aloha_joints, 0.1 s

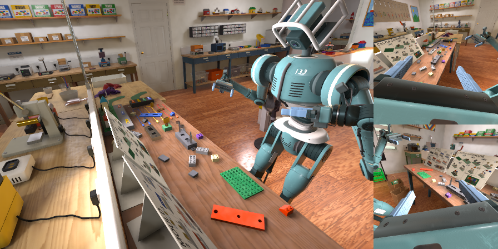R joints -31 23 62 128 125 -86 104, 262 -340 212, 60 79 -12, 78 -55 32, 110. L joints 3 34 34 135 -70 79 -44, 347 220 302, 44 -89 -12, -88 -40 -27, 110. Torso joints 440. Base. Camera 914 654 583, -33 -83 -45, -92 40 -6
[0.051, 0.591, 0.585, 2.356, -1.230, 1.370, -0.761, 1.00, -0.546, 0.402, 1.088, 2.230, 2.189, -1.502, 1.814, 1.00, 0.440, 0.000, 0.000, 0.000]

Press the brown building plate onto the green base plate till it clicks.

[0.052, 0.591, 0.584, 2.354, -1.230, 1.370, -0.762, 1.00, -0.546, 0.403, 1.087, 2.230, 2.188, -1.501, 1.814, 1.00, 0.440, 0.032, -0.027, 0.087]
